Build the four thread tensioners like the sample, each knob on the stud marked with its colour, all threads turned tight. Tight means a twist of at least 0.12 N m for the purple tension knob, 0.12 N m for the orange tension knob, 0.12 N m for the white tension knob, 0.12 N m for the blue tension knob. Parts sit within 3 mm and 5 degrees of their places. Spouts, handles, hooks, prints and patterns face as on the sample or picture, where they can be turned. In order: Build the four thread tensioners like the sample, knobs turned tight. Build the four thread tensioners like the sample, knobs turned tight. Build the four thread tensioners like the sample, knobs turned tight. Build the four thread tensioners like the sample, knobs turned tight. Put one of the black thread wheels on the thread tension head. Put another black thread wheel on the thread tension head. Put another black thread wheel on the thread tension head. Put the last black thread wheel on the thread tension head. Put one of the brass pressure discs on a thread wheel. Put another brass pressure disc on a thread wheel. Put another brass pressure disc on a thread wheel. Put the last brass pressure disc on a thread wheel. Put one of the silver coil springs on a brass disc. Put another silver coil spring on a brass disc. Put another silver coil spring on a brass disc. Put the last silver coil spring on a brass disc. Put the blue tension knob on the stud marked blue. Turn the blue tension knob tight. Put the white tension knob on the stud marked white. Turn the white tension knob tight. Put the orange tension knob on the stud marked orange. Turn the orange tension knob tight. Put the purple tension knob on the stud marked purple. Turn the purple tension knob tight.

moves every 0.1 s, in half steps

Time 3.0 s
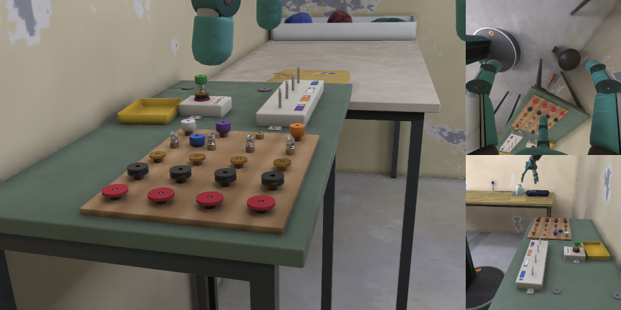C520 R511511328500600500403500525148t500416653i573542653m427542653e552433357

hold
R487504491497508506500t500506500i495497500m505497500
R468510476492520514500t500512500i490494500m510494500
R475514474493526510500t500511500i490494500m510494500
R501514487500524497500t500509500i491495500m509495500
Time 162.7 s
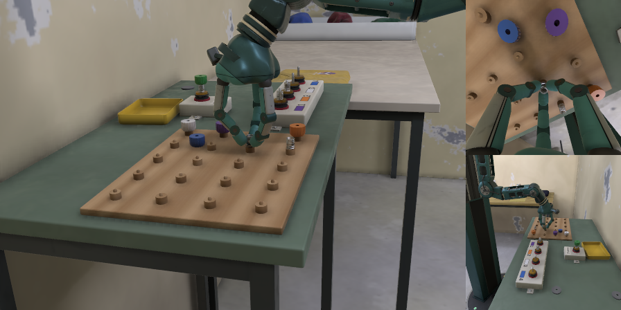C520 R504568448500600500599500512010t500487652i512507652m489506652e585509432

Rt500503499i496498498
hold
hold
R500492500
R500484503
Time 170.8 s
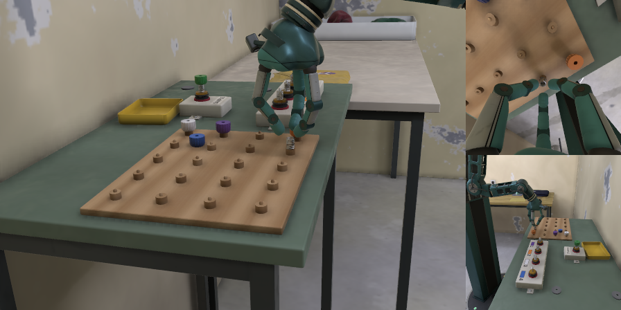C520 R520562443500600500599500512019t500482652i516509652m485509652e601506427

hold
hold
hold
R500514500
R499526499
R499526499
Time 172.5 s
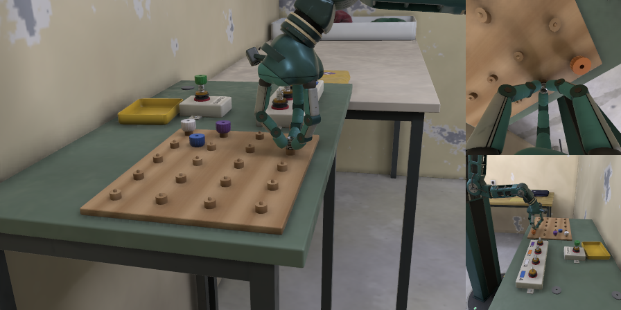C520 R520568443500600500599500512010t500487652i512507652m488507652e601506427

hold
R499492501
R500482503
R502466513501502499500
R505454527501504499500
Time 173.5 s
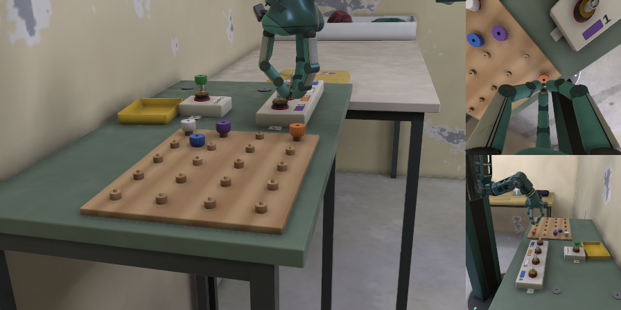C520 R524551465499600500600501505010t500487652i512507652m488507652e592508424

R513496601501506499500
R514500600501508499500
R514500600500508500500
R516500601500506500500
R516500601501506499500
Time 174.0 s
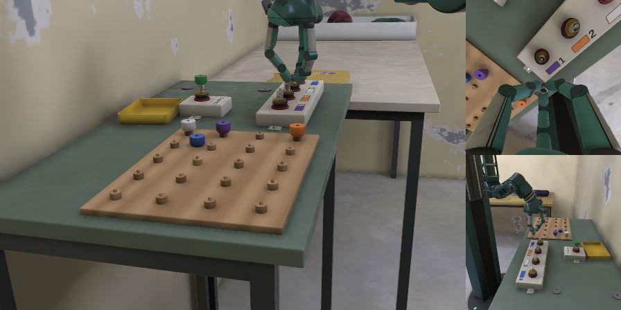C520 R528551492499600500600501499010t500487652i512507652m488507652e579509435

R514500600501506499500
R513500599501506499500
R514500600501506499500
R514500600500508500500
R514498600500508500500
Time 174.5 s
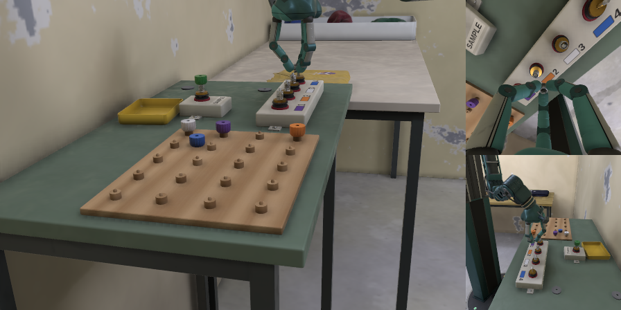C520 R532552519500600499600500493010t500487652i512507652m488507652e572506454

R514498600503506500500
R514500600503506500500
R514500597500506500500
R514498591500506500500
R512500579501508499500
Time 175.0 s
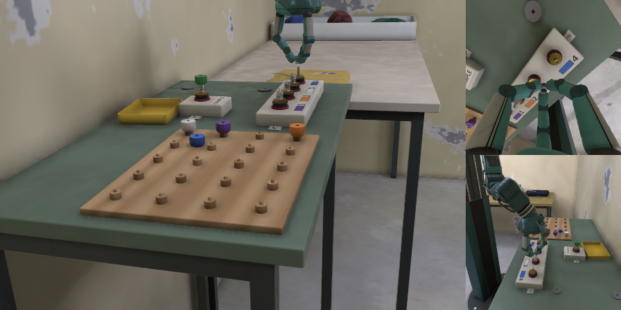C520 R536551544500600499599500487010t500487652i512507652m488507652e569497476

R510506563503508500500
R508512548503506500500
R505514529500504500500
R502510515500504500500
R499506507
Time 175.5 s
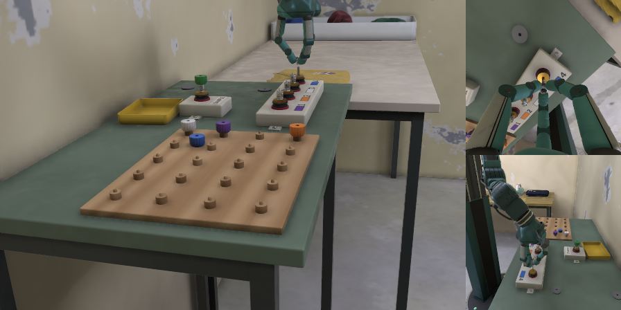C520 R537554554500600499598500482010t500487652i512507652m488507652e568490486

hold
hold
R500500500
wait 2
R500502500
R499504499
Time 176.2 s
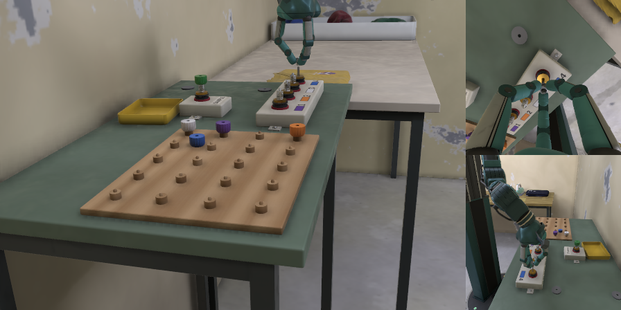C520 R537555554500600500598500482010t500487652i512507652m488507652e568490486

R499506499
R499508499
R500510500
R500512500
R500516500
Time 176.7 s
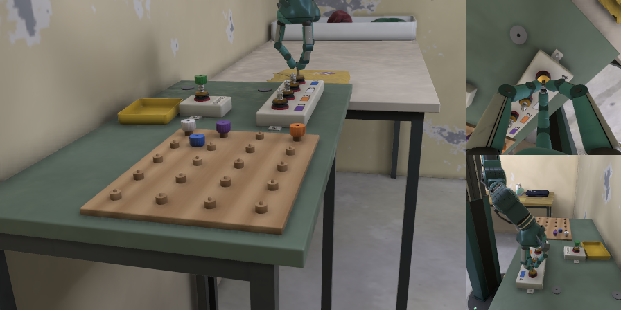C520 R537558554500600500598500482010t500487652i512507652m488507652e568490487

R500520500
R500516500
R500512500i497499499m502498499
Rt500501500i499500500m501499500
Rt500499500i501500500m499500500
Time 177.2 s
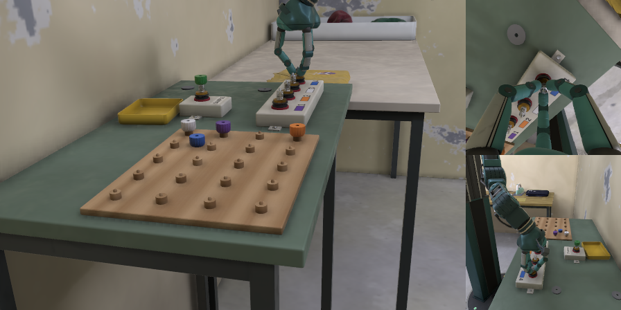C520 R537561554500600500598500482011t500487653i512507652m488507652e568489487

R500502500t500498500i501501500m499501500
Rt500498500i502501500m498501500
R500500500t500497500i502501500m498501500
Rt500497500m498501500
Rm498501500
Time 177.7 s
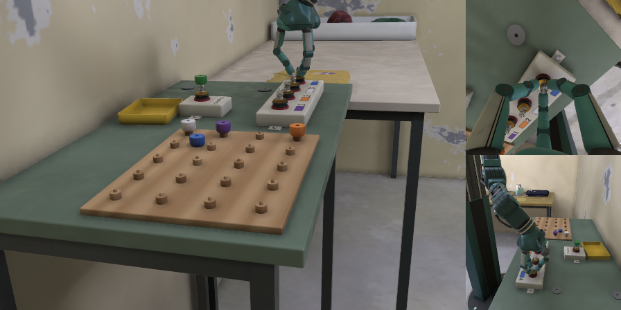C520 R537561554500600500598500482018t500483652i515509652m485508652e568489487

Ri501501500
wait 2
R500492500t500495500i505503500m495503500
R500482497t500493500i506503500m494504500
R492470488500492500500
R486462474500482500500
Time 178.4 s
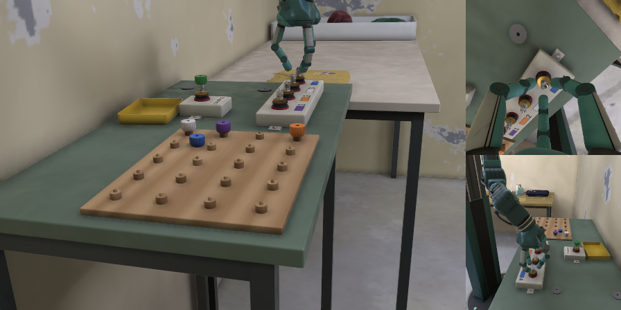C520 R537558553500600500599500484030t500476652i520512652m480512652e568491486

R474464454500474500500
R465476435500470500500
R453488418500468500500
R448496409500468500500
R447500405499468499500
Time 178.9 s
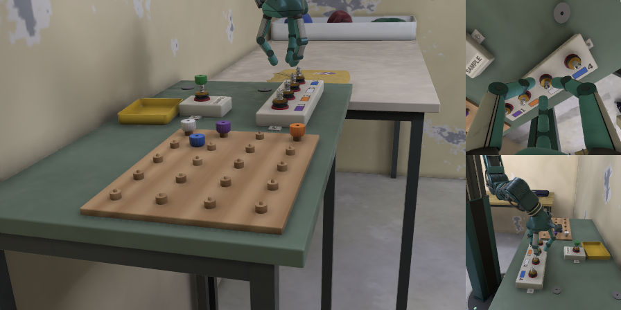C520 R526552535500600501599500511033t500475652i521512652m479512652e566498474

R447502405497470500500
R445502403499470501500
R445500403499468501500
R447500405500468500500
R447500405499468499500
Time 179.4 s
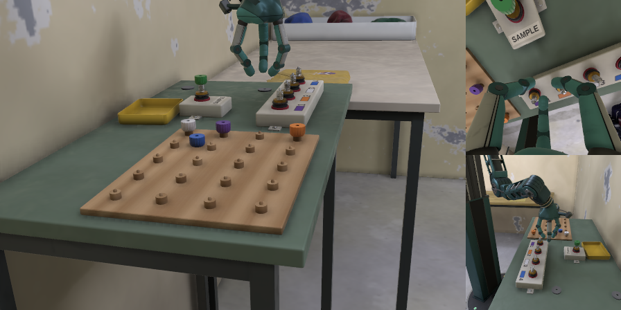C520 R512552510500600501592500539033t500475652i521512652m479512652e563503461

R445500403497468500500
R445500406499470501500
R445500406499470501500
R447500405499468501500
R445500403499468501500
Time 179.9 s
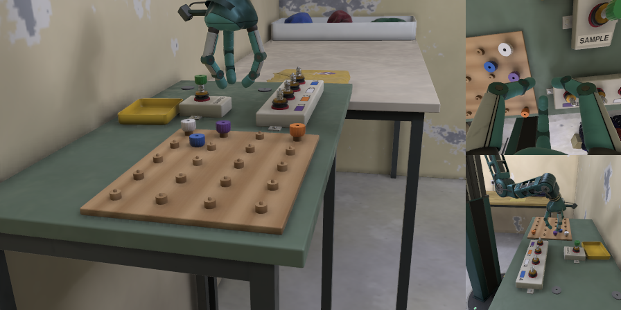C520 R498552487500600501579500561033t500475652i521512652m479512652e559505452

R447502405500470500500
R451510414499470499500
R457520425497468500500
R465532441499468501500
R473540453499470501500
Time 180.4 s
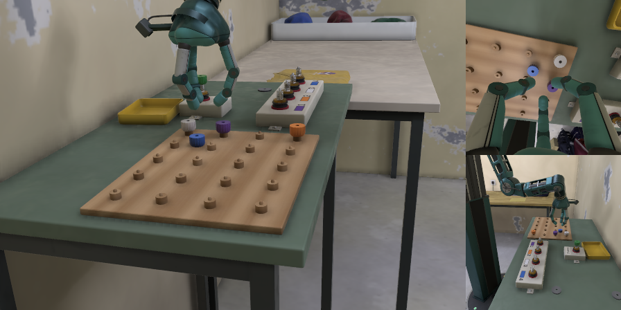C520 R485556463500600501556499583033t500475652i521512652m479512652e553504447

R482536470499472501500
R491526483499476501500
R497516494
R499506499500496500500
R500500500
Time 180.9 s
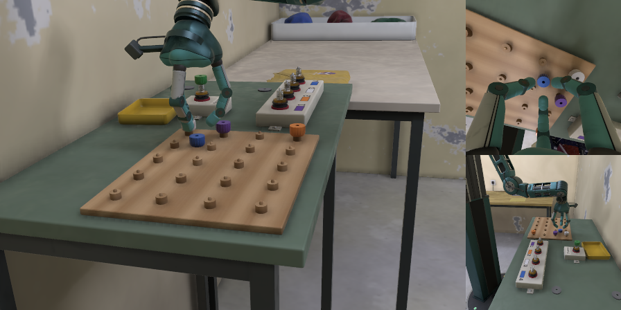C520 R482562458500600500541500591033t500475652i521512652m479512652e549503447

hold
hold
hold
R500512500
R501522501
R501530501
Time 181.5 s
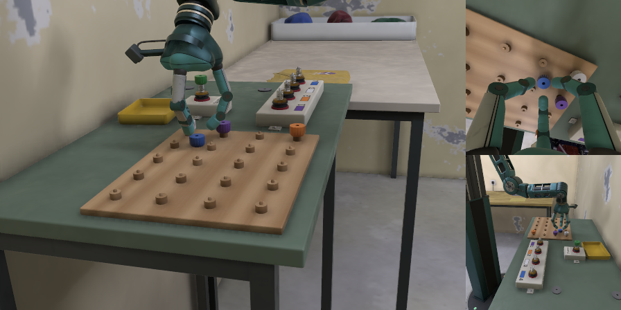C520 R482565458500600500541500591033t500475652i521512652m479512652e549503447

R499532501
R500526500
R500514500
R500506500
hold
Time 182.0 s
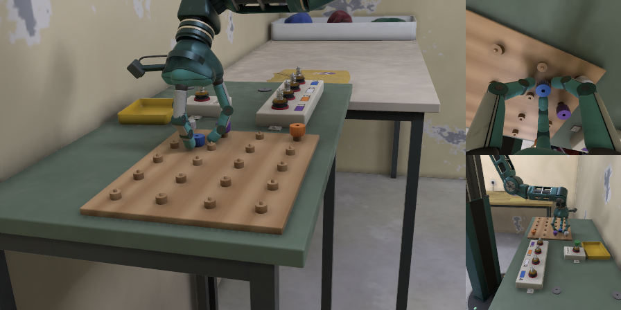C520 R482570459500600500541500591033t500475652i521512652m479512652e549502448

hold
Rt500503500i498499500m502499500
Rt500505500i496498500m504497500
Rt500505500i496498500
Rt500502500i498499500m502499500
Rt500504499i495497498m505497498
